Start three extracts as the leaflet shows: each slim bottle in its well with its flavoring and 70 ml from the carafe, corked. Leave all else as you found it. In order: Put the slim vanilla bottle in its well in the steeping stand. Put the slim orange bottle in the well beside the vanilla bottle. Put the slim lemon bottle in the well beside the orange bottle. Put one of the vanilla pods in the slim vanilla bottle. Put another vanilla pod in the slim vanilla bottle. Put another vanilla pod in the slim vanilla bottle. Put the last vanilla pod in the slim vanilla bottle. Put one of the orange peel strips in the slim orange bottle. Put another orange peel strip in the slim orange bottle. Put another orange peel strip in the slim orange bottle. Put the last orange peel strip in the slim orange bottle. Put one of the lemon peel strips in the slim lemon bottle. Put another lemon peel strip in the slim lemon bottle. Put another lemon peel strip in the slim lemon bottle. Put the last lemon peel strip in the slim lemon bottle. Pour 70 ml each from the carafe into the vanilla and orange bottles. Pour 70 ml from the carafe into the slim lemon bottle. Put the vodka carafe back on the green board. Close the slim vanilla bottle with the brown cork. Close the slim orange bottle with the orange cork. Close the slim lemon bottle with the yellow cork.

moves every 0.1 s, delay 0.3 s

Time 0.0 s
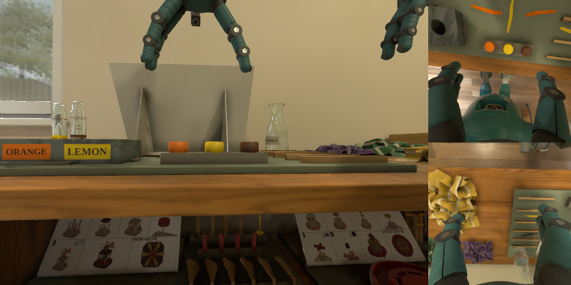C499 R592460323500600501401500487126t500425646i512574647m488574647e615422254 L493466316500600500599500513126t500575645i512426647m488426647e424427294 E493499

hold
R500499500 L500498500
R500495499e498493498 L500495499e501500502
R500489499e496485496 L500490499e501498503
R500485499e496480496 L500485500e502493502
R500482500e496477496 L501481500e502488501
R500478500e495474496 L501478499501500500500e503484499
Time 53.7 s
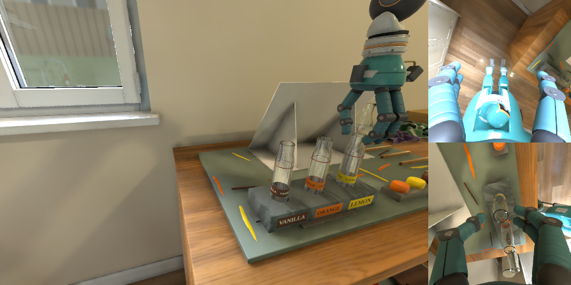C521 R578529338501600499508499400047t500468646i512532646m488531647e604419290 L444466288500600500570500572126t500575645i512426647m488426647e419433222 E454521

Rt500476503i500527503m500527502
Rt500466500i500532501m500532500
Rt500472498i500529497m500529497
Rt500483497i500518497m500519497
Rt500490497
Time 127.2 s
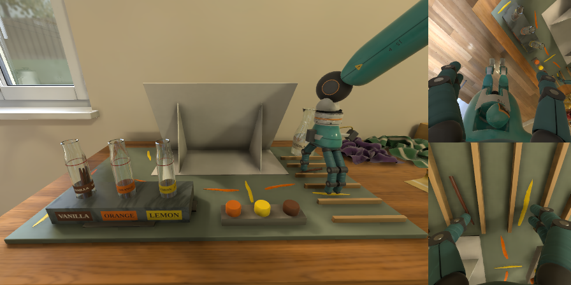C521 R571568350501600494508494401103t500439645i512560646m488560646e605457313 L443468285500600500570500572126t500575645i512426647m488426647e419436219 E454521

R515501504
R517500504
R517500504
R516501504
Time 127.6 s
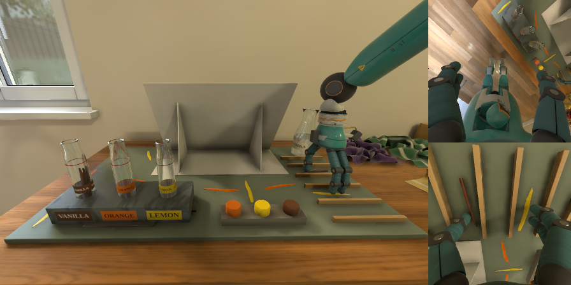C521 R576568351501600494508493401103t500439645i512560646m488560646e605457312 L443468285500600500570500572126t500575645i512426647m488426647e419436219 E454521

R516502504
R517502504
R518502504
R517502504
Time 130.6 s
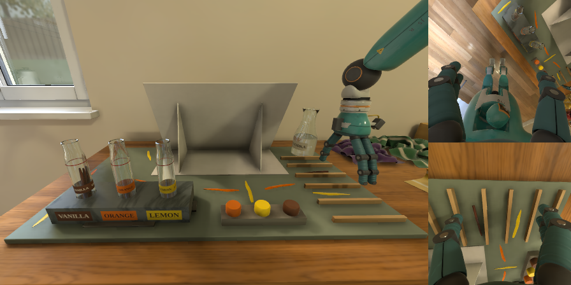C521 R585560350501600490509490401126t500425645i512574646m488574647e605448308 L443468285500600500570500572126t500575645i512426647m488426647e419436219 E454521

R490506493499499500500
R494511496
R498513499
R500511500
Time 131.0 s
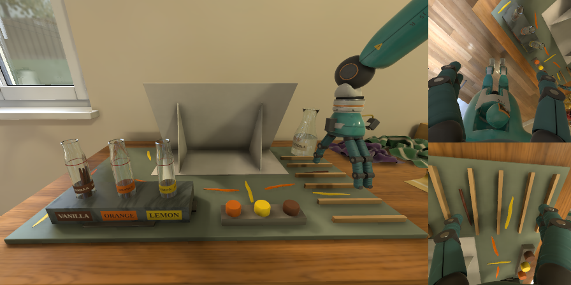C521 R578560345501599489511489401126t500425645i512574646m488574647e605448309 L443468285500600500570500572126t500575645i512426647m488426647e419435219 E454521

R500508500
R500504500
hold
hold
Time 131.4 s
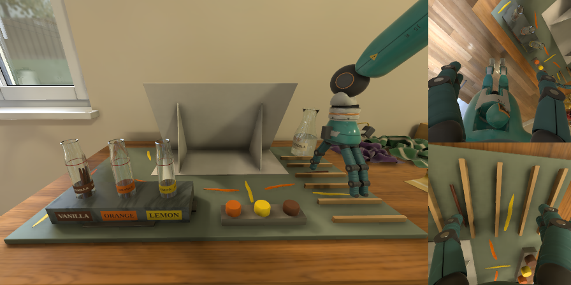C521 R577565344501599489512489401126t500425645i512574646m488574647e605452310 L443468285500600500570500572126t500575645i512426647m488426647e419435219 E454521

R500500500
R500501500
hold
R500502500
hold
R500502500
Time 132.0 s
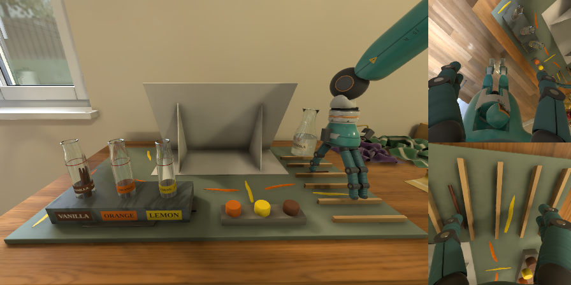C521 R577566344501599489512489401126t500425645i512574646m488574647e605452310 L443468285500600500570500572126t500575645i512426647m488426647e419436219 E454521

hold
hold
R502501500
R506501501
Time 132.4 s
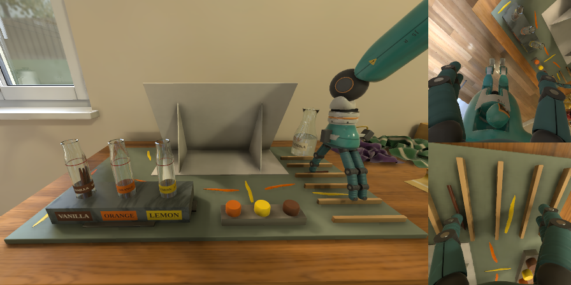C521 R577566344501599489512489401126t500425645i512574646m488574647e605452311 L443468285500600500570500572126t500575645i512426647m488426647e419435219 E454521

R510501501
R514501501
R516501502
R517501502
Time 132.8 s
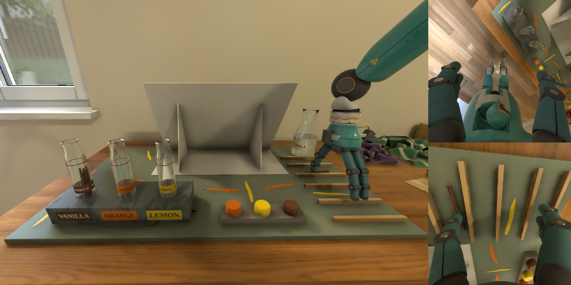C521 R580566345501599489512489401126t500424645i512574646m488574647e606452310 L443468285500600500570500572126t500575645i512426647m488426647e419436219 E454521

R517501502t500501500
R517501502499500500500
R517501502
R517501502t500501501
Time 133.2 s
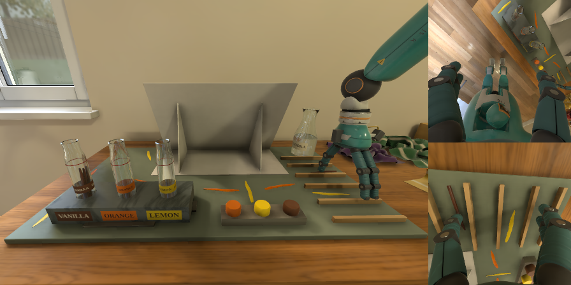C521 R587566345501599489512489401126t500424645i512574646m488574647e606450309 L443468285500600500570500572126t500575645i512426647m488426647e419436219 E454521

R518501502
R517501502
R517502502
R517502502
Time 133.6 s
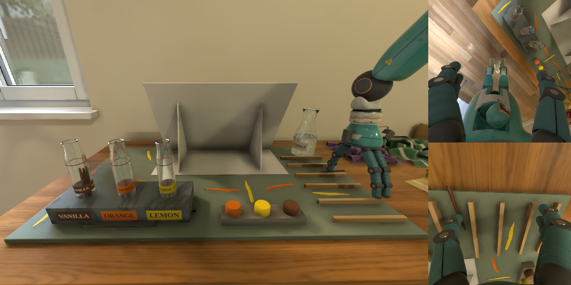C521 R594566346501599489512489401126t500424645i512574646m488574647e606449309 L443468285500600500570500572126t500575645i512426647m488426647e419436219 E454521

R515501502
R512501501t500502501
R507502500
R503502500
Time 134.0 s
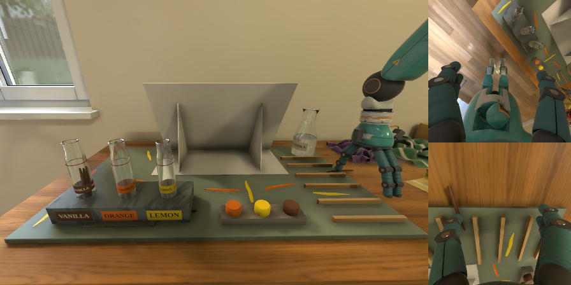C521 R601566347501599489512489401126t500424645i512574646m488574647e606449309 L443468285500600500570500572126t500575645i512426647m488426647e419436219 E454521

hold
Rt500502500
hold
R500499500500500500500t500506500i500495500m500495500
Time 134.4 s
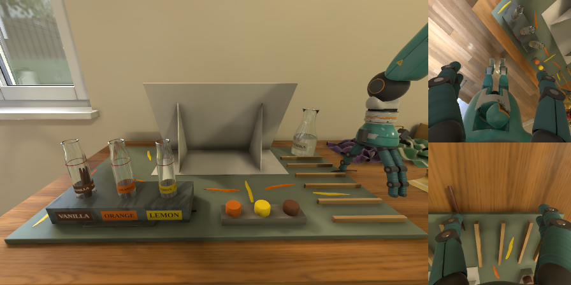C521 R603566348501599490512490401126t500425646i512574646m488574647e606449308 L443468285500600500570500572126t500575645i512426647m488426647e419436219 E454521

R500495500499500500500
R500491499t500505500i500495500m500495500
R500486500t500503500i500495500m500496500
R499485500t500503500i500495500m500496500
R499488500t500503500i500497500m500497500
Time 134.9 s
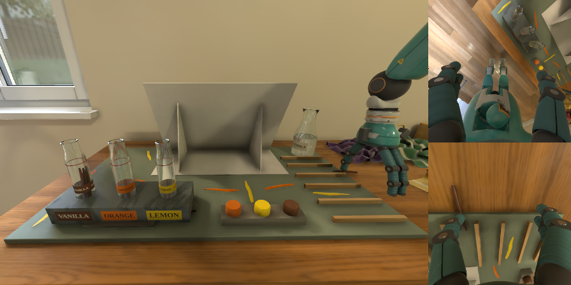C521 R603565347501599489512489401121t500430646i512569647m488569647e606448308 L443468285500600500570500572126t500575645i512426647m488426647e419435219 E454521

R500493500t500501500m500499500
Rt500504501i500496501m500496501
Rt500499500i500499500m500499500
Rt500503501i500497501m500497501
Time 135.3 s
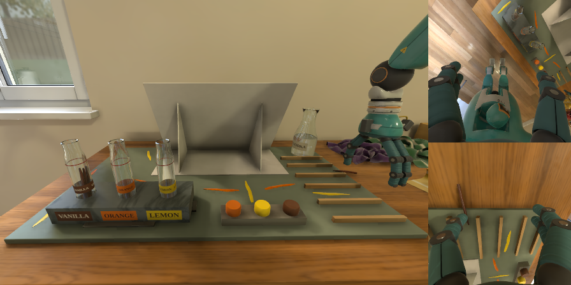C521 R603560347501599489512489401113t500434646i512564647m488564647e605444306 L443468285500600500570500572126t500575645i512426647m488426647e419435219 E454521

Rt500499499i500502499m500501499
R499499500500501500500t500507499i500494499m500494499
R499496501500503501500t500510499i500490499m500491499
R497492503500506501500t500511500i500489500m500489500
R495489506500510500500t500508500i500488500m500488500
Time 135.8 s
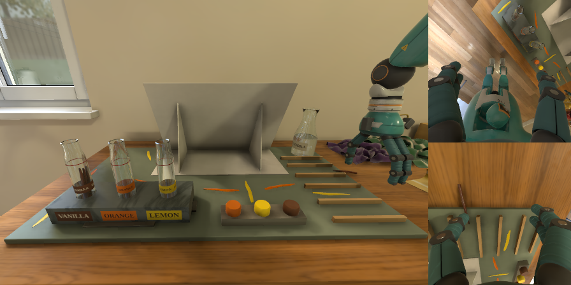C521 R603559347501599489511489401107t500437646i512561647m488561647e605444306 L443468285500600500570500572126t500575645i512426647m488426647e419436219 E454521

R493486509500513500500t500506500i500488496m500488497
R490483511499515501500t500505500i500488492m500488493
R489482513499516501500t500506500i500487485m500487486
R488483514499517500500t500507496i500488488m500488487
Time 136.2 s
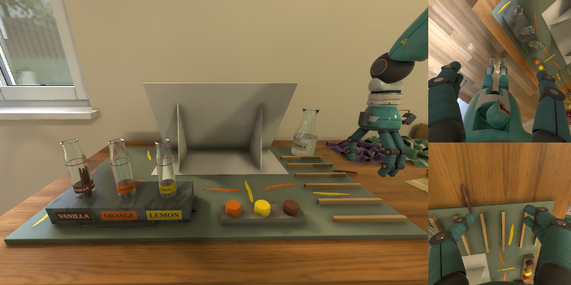C521 R601555350499599489498489401080t500449646i512545646m488546646e605442306 L443468285500600500570500572126t500575645i512426647m488426647e419436219 E454521

R489484513499517500500t500509492i500489492m500489491
R489484512499517500500t500509489i500490497m500490496
R489483512500516500500t500512487i500488499m500489499
R489484511500516500500t500510491i500495500m500493500
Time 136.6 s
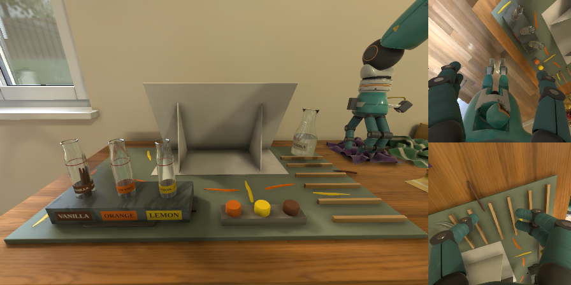C521 R596547355495599488473487405055t500458642i512529631m488530632e604441305 L443468285500600500570500572126t500575645i512426647m488426647e419436219 E454521

R489484511500517500500t500508495i500495500m500495500
R489485510500517500500t500506499i500496500m500496500
R489484510500517500500t500505500i500497500
R490484510500517499500t500507500
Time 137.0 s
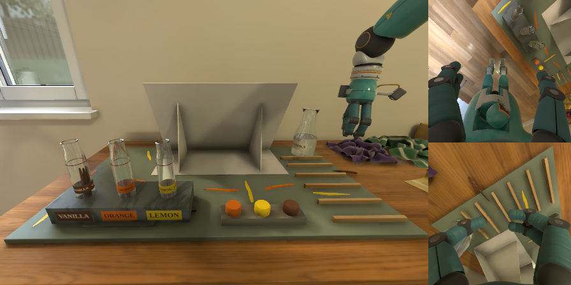C521 R591540361492599490450487414032t500471629i512520630m488520631e603440305 L443468285500600500570500572126t500575645i512426647m488426647e419436219 E454521

R491485510500516499500t500506500
R492487508500514500500t500505500
R494489506500511500500t500500499m500499500
R496493504500507500500t500501499i500497499m500497499
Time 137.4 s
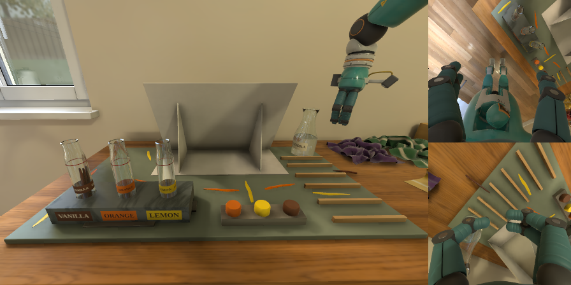C521 R587533365490599493430488430022t500478629i512517630m488517630e602439305 L443468285500600500570500572126t500575645i512426647m488426647e419435219 E454521

R497496503t500501500i500499500m500499500
R499499501500501500500t500503500i500498500m500499500
R500500500t500502501i500501501m500501501
R500500500
